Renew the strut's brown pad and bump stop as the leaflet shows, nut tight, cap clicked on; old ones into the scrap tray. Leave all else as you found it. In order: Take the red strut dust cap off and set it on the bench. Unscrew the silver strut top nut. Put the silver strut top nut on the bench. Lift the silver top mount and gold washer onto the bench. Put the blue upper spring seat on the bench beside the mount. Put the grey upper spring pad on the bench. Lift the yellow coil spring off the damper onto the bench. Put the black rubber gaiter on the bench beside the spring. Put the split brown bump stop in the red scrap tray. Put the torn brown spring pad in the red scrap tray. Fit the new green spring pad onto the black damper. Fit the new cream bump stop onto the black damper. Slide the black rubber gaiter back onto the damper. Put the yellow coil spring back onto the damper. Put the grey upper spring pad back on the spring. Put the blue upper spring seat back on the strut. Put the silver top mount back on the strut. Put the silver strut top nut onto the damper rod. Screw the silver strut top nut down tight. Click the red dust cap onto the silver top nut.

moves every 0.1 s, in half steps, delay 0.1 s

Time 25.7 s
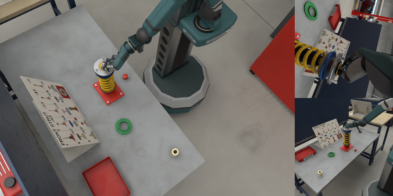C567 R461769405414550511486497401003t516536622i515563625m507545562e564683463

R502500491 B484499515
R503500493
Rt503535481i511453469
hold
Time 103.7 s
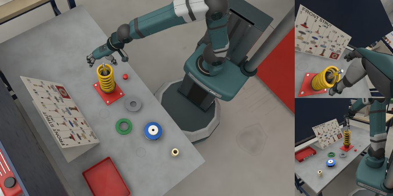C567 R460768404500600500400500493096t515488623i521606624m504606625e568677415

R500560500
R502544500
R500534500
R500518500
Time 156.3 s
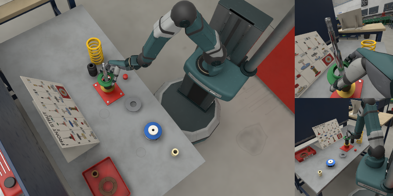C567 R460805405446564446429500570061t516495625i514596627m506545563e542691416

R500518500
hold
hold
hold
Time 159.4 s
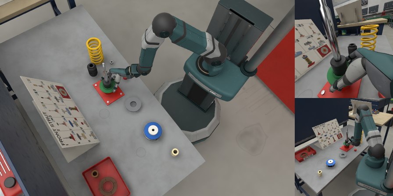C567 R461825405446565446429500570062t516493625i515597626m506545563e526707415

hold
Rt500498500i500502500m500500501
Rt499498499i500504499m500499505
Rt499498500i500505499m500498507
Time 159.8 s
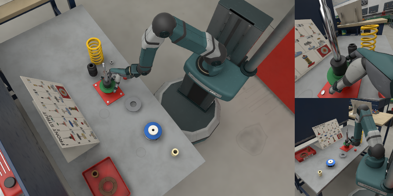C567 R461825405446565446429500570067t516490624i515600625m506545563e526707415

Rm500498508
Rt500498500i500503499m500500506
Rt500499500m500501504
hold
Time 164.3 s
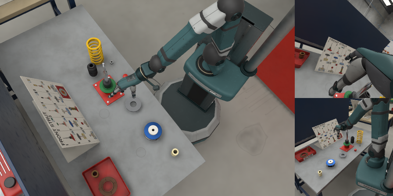C567 R484776365474593473406469483071t516488623i515605624m506544574e582674411

R534538443520468508500
R536538444520468508500
R540536445520468508500
R543538447518468509500
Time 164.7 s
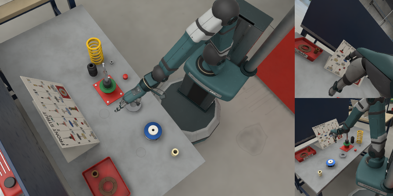C567 R490784354474595482415468458071t516488623i515605624m506544574e577675407

R544538451518468511500
R546538453518468511500
R548536452518468511500
R550536454518468511500
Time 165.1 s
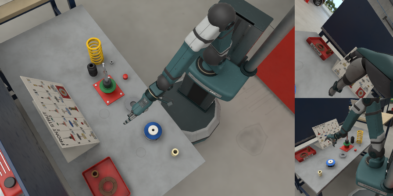C567 R499791345470595489430470436071t516488623i515605624m506544574e574677402

R553536455516468511500
R553536457517468513500
R555538459517468513500
R556538461515468513500
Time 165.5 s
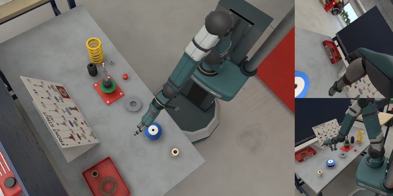C567 R508799336463593493449474418071t516488623i515605624m506544574e571679396

R556536463515468513500
R558536462515466513500
R558536464515466513500
R561536466513466514500
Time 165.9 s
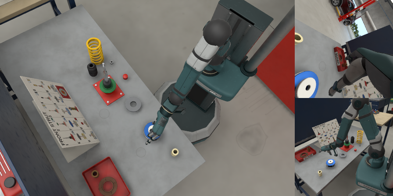C567 R519806329455589494473480406071t516488623i515605624m506544574e570682388

R561536466513468514500
R561536468511466514500
R561536468511466516500
R561536468511466516500
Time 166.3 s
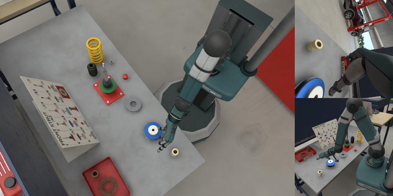C567 R531814323448585490497487401071t516488623i515605624m506544574e570686379

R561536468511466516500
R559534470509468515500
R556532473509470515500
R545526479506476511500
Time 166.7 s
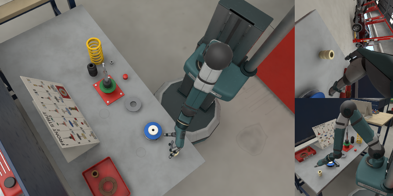C567 R542821316441579484521496402071t516488623i515605624m506544574e571691370

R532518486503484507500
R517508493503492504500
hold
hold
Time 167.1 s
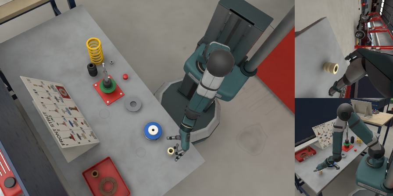C567 R547824314439577480532501405071t516488623i515605624m506544574e573694365

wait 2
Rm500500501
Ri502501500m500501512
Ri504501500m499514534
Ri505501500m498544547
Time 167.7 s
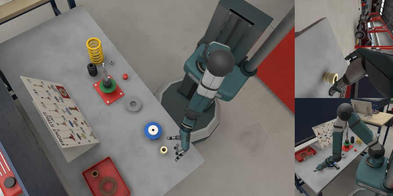C567 R547824314439577480532500405071t516488623i516605624m506543577e573694365

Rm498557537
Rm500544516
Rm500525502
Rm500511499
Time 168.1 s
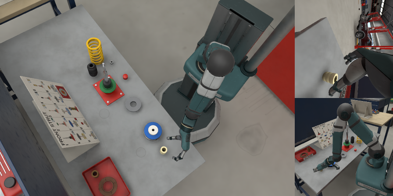C567 R547824314439577480532500405096t516488623i521604625m504596626e573694365

Rm500506500
R494500501500502500500t500511501i500489500m500488500
R482500503500504500500m500488500
R463500507500510500500t500515501i500488500m500488500
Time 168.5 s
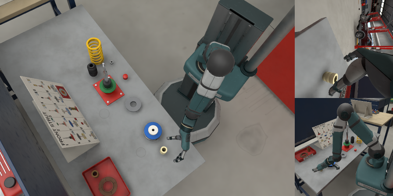C567 R547824314439577480531500405096t516490624i521602625m504603625e573694365

R443500511500514500500t499512500i501490500m500489500
R437500512500516500500t499506500i501494500m500495500
R449500510500512500500t500506500i500495500m500495500
R469498506500508500500t500504500m500499500
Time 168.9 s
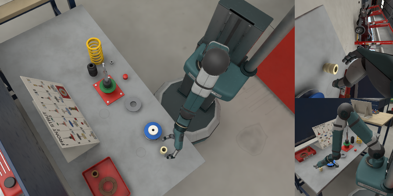C567 R537824316438577486523500403066t515506624i521586625m504588625e569694367

Rt501514500i500492500m500495500
R496500503t500504500i500496500m500498500
Rt500498500i500501500
hold
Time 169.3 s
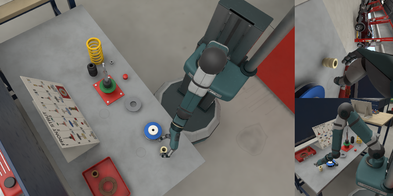C567 R534824317437577488520500402052t516515625i521580625m504584625e567694367

hold
hold
hold
R509512494500496500500
R520526488500494500500
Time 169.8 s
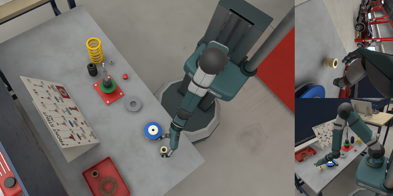C567 R533824317437577488520500402060t515509625i521584625m504585625e567694367

R522540486498494500500
R516546489498496500500
R509544494
R504534497500498500500
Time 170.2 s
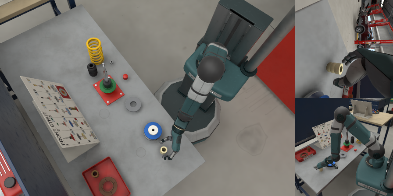C567 R537831314438577485523500403060t515509625i521584625m504585625e566701361

R502520500
hold
hold
Rt500505500i500495500m500495500
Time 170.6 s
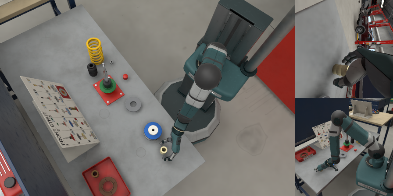C567 R537836314437577485524500403060t515509625i521584625m504585625e564705357

hold
Ri500495500m500495500
Rt500504500i500495500m500495500
Rt500504500i500495500m500495500
